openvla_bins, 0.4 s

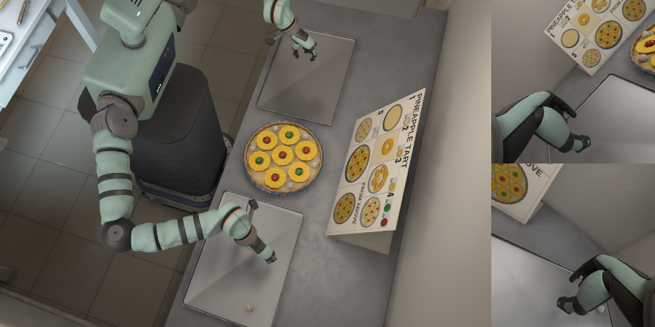R 57 263 1218, 9 38 92, 70 63 -33, 19, tips 13 18 104, 13 62 105, 5 36 62. L 196 -355 1390, 9 39 92, -94 -27 20, 24, tips 13 -14 105, 13 -65 106, 5 -37 62. Base. Camera 1293, -9 -38 -92

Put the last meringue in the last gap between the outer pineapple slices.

105 195 110 128 127 126 59 128 128 128 128 128 128 128 128 128 128 128 128 128 128 128 75 128 128 128 128 128 128 128 128 128 128 128 128
